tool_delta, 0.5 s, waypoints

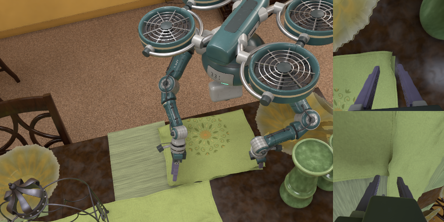R -142 1438 676, -20 86 -47, 18 -44 -88, 40. L 254 1441 724, 12 98 17, 15 15 -98, 40. Camera 1510, -10 80 59, 99 12 0

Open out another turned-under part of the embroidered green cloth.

R487443460509511500460 L506478502495494565516
